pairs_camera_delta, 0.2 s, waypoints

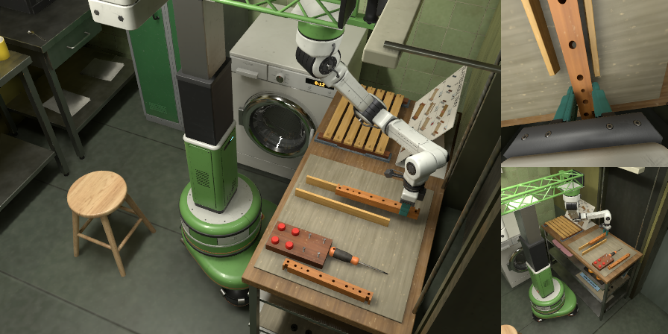R 547 147 1741, 1 68 73, 41 -67 62, 30. Base. Camera 2311, -1 -68 -73

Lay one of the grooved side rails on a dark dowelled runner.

position x=-3 y=-50 z=+12 rotation rx=+0.3 ry=-0.3 rz=+0.2 grip=-30 | base forward=+0 left=+0 turn_left=+0.0
